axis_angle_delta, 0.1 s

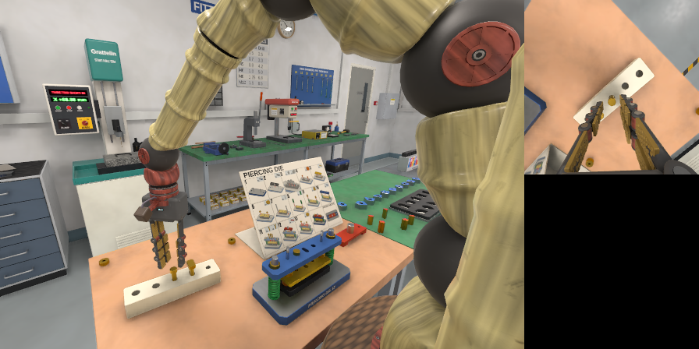R 522 284 107, 0 0 -100, 61 79 0, 34. Base. Camera -44 337 496, 83 -47 -29, -49 -87 1

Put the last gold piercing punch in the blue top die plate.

position: 0.2 0.1 -1.7
base: 0.0 0.0 0.0
